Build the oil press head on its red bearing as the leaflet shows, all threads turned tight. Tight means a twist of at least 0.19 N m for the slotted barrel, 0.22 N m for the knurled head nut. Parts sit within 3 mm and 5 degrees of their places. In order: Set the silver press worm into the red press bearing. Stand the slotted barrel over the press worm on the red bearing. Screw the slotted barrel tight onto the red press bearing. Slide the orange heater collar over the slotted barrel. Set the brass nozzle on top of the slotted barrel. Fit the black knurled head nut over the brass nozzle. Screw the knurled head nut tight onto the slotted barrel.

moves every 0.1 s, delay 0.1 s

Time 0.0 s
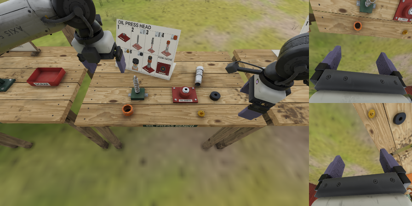C557 R575588305499600503541498591094e635555250 L461573331508599507599492492094e394539278 E501556

hold
B500498504
B500492514
B500483527
B500475541
B499467552
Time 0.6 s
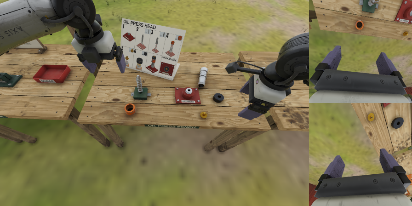C557 R575588305499600503541498591094e635555248 L461573331508599507599493492094e394539279 E501556

B497461562
B495457569
B493454574
B490453576
B488454576
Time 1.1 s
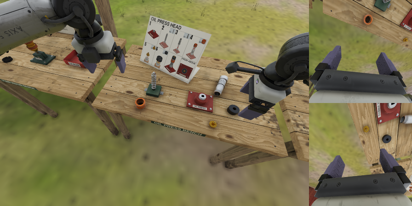C557 R575588305499600502541498591094e634555247 L461573331508599507599492492094e394539281 E501556

B486457573
B484462567
B485467559
B487474548
B489481536
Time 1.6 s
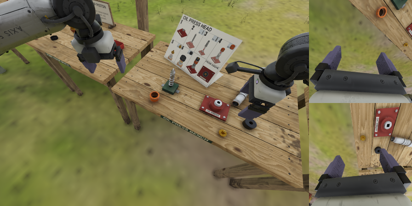C557 R575588305499600502541498591094e635555249 L461573331508599507599492492094e394539281 E501556

B493489523
B497495510
hold
hold
hold
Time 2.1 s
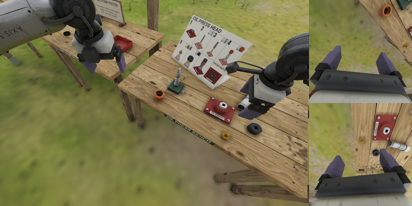C557 R575588305499600503541498591094e635555250 L461573331508599507599492492094e394539278 E501556

hold
E498499
E481495
E452488
E418480
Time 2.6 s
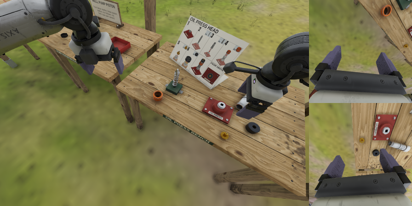C556 R572588308499600503537498593094e635556255 L457573329508599507600492495094e392539274 E499556

E392474
E383471
E394474
E423481
hold
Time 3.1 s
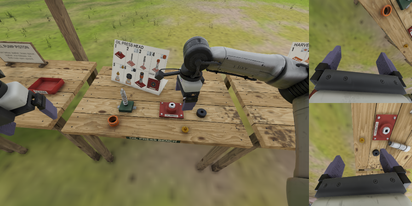C549 R523591333498600502484498599094e603558320 L413575293503599510588492547094e386542211 E468548

hold
hold
hold
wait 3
R494500502501496500500
R487500505502490500500
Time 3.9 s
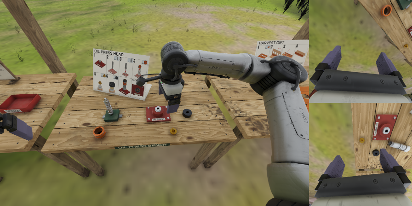C547 R512591335498600501474498597094e594559330 L407576283502599511583492556094e388542200 E462547

R478500508503482501500
R469500511505476501500
R461501514506471500500
R456503517507467500500
R452505518508465499500e459497505
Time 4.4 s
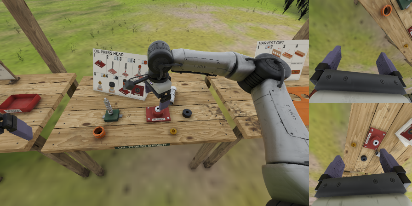C547 R499591340496600507443492581094e582558333 L407576283502599511583492556094e388542200 E462547

R450508518509464499500
R448510519509464498500
R447513520509465497500
R446516520509466496500
R445518520509467496500
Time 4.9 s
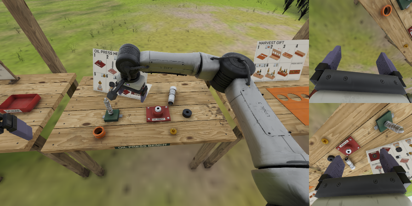C547 R472596350491598517405486528094e557558335 L407576283502599511583493556094e388542200 E462547

R446521520509468496500
R448522520509470496500
R453521518509475496500
R460519515508479496500
R471515511505485497500
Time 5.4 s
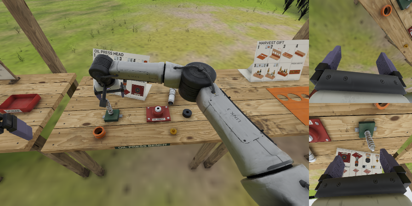C547 R445606360487596526404495472094e530564330 L407576283502599511583493556094e388542200 E462547

R481511507503491498500
R491505504502495500500
hold
hold
hold
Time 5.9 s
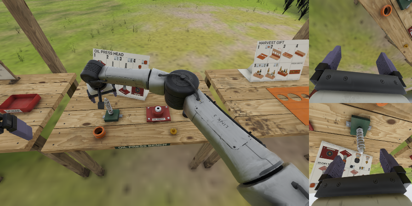C547 R436611364485595529410500456094e520567325 L407576283502599511583492556094e388542200 E462547

R499507503500501500493
R497515505500501500480
R496524507
R495528508500500500466
R494531509
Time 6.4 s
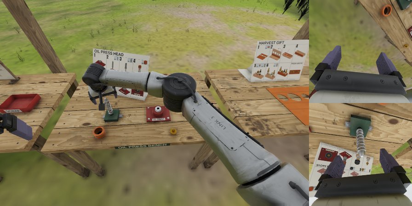C547 R435617366486595529410500457092e518571325 L407576283502599511583492556094e388542200 E462547

R494529509501500500470
R495525507
R497519505
R499510503500500500500
hold
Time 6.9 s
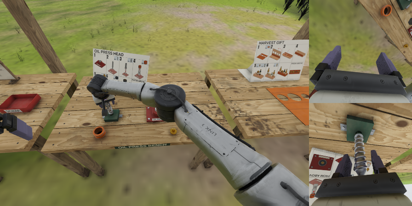C547 R432631370486594530410500457052e512579321 L407576283502599511583493556094e388542200 E462547

hold
R500499500500500500460
R500500500500500500460
R500500500500500500460
R500500500500500500460
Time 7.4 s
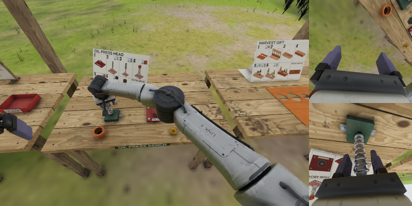C547 R432632370486595529410500457046e512580321 L407576283502599511583492556094e388542200 E462547

R500500500500500500460
R500500500500500500467
R500500500
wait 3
R500489500
R500476500
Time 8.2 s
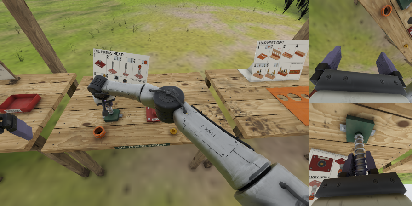C547 R432632370486595529410500457028e512580321 L407576283502599511583492556094e388542200 E462547

R500458501
R505447502
R524456503
R545474505
R561490506
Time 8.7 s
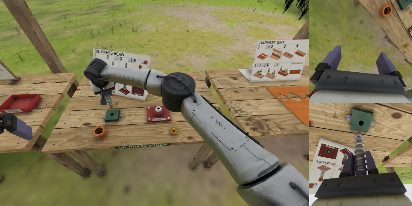C547 R439612370486594530410500457028e518569324 L407575283502599511583493556094e389542200 E462547

R565496505
R565500505
R565501505e566497512
R566504506e567497506
R566506506500499500500
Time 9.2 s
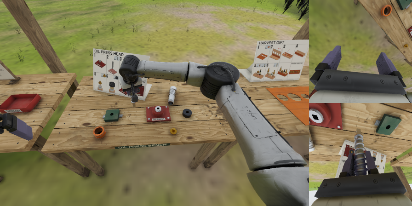C547 R472611373486594530410500457028e554566335 L407576283502599511583492556094e388542200 E462547

R564507505
R559507505
R546506504
R532504503
R516501501
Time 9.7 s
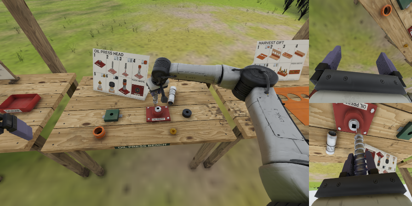C547 R502614375485594530410500456028e584568334 L407576283502599511583492556094e388542200 E462547

R505500501
hold
hold
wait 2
R500504498
R500509497
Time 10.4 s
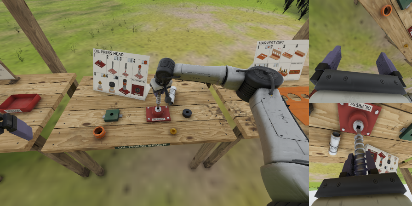C547 R504615375486594530410500456028e588569333 L407576283502599511583492556094e388542200 E462547

R501515498
R500517499
R500517500
R500515500
R500511500
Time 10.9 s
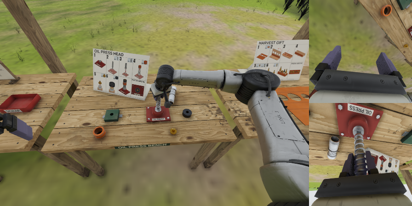C547 R504623374486594530410500456028e588572333 L407576283502599511583492556094e388542200 E462547

R500508500
hold
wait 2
R500501500500500500519
hold
hold
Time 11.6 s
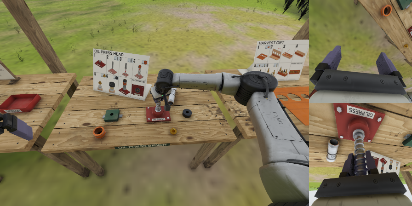C547 R504627374485594530410500456028e588573333 L407576283502599511583492556094e388542200 E462547

hold
hold
R500501500
hold
hold
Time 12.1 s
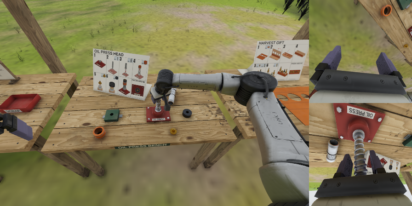C547 R504627374486594530410500456047e587574333 L407576283502599511583492556094e388542200 E462547

hold
hold
hold
hold
hold
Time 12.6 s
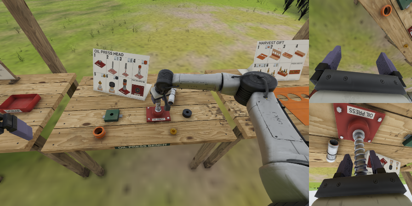C547 R504627374486594530410500456047e588574333 L407576283502599511583492556094e388542200 E462547

hold
hold
hold
hold
R500491500500500500510
R500479500500500500534
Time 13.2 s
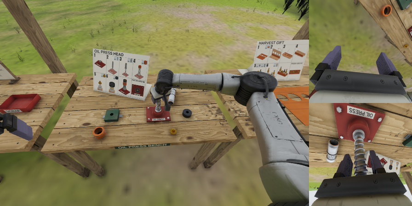C547 R504627374486594530410500456047e588574333 L407576283502599511583492556094e388542200 E462547

R500464501
R502456503499501501540e503482498
R512459515497508504534e507485497
R523472528495516506500e509493497
R531491538494521508500e510499497
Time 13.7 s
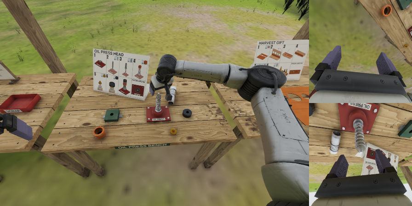C547 R506610377484595529408497460078e589567332 L407576283502599511583492556094e388542200 E462547

R533508541494523508500e508505498
R533524540494521508500
R530534537495518507500
R528541534496516505500
R525543531496514505500
